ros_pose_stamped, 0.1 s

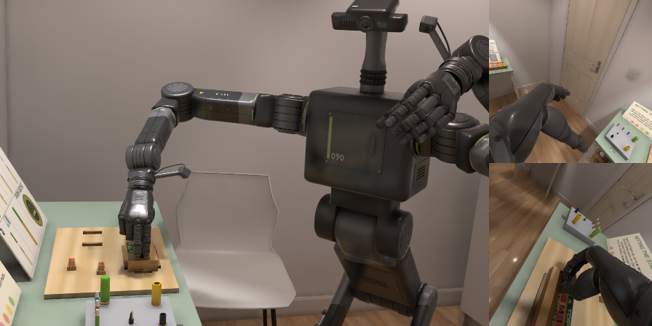R 472 -326 841, 0 -1 -100, 76 65 -1, 17, tips 15 30 124, 24 62 126, 6 62 125, -10 42 56, -22 42 51. L 468 226 1211, 43 -60 -68, -86 -50 -10, 96, tips 15 12 123, 21 -106 124, 4 -106 125, -13 -107 122, -28 -104 102. Camera 1345 561 1320, -80 -56 -21, -59 81 7
right_pose: {position: {x: 0.4723, y: -0.3261, z: 0.8409}, orientation: {x: 0.417, y: 0.909, z: -0.004, w: 0.001}}
right_gripper: {position: 0.0169}
right_thumb: {thumb_x: 0.0145, thumb_y: 0.0299, thumb_z: 0.1244}
right_index: {index_x: 0.0240, index_y: 0.0620, index_z: 0.1263}
right_middle: {middle_x: 0.0056, middle_y: 0.0616, middle_z: 0.1250}
right_ring: {ring_x: -0.0102, ring_y: 0.0419, ring_z: 0.0562}
right_little: {little_x: -0.0218, little_y: 0.0416, little_z: 0.0511}
left_pose: {position: {x: 0.4682, y: 0.2256, z: 1.2107}, orientation: {x: 0.783, y: -0.475, z: 0.368, w: 0.159}}
left_gripper: {position: 0.0960}
left_thumb: {thumb_x: 0.0150, thumb_y: 0.0120, thumb_z: 0.1231}
left_index: {index_x: 0.0211, index_y: -0.1056, index_z: 0.1242}
left_middle: {middle_x: 0.0040, middle_y: -0.1062, middle_z: 0.1253}
left_ring: {ring_x: -0.0126, ring_y: -0.1069, ring_z: 0.1215}
left_little: {little_x: -0.0282, little_y: -0.1044, little_z: 0.1022}

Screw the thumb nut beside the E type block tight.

right_pose: {position: {x: 0.4713, y: -0.3258, z: 0.8409}, orientation: {x: 0.536, y: 0.844, z: 0.001, w: -0.001}}
right_gripper: {position: 0.0018}
right_thumb: {thumb_x: 0.0185, thumb_y: 0.0409, thumb_z: 0.1214}
right_index: {index_x: 0.0230, index_y: 0.0530, index_z: 0.1233}
right_middle: {middle_x: 0.0056, middle_y: 0.0576, middle_z: 0.1230}
right_ring: {ring_x: -0.0102, ring_y: 0.0437, ring_z: 0.0554}
right_little: {little_x: -0.0213, little_y: 0.0410, little_z: 0.0517}
left_pose: {position: {x: 0.4684, y: 0.2255, z: 1.2108}, orientation: {x: 0.783, y: -0.475, z: 0.368, w: 0.159}}
